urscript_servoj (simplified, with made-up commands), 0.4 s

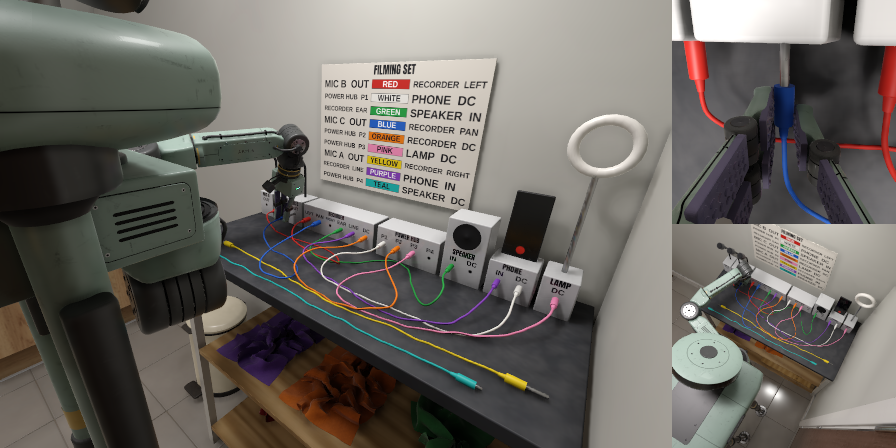R joints -79 106 83 101 -88 -95 -22, 694 298 902, 10 31 -95, 2 -95 -31, 13. Torso joints 584. Base. Camera 59 -414 1252, 73 58 -37, 63 -78 3
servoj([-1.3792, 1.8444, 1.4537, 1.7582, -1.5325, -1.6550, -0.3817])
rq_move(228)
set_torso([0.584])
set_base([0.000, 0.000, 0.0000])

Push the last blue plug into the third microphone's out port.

servoj([-1.3175, 1.8463, 1.4829, 1.6794, -1.5250, -1.6416, -0.3625])
rq_move(255)
set_torso([0.585])
set_base([0.000, 0.000, 0.0001])
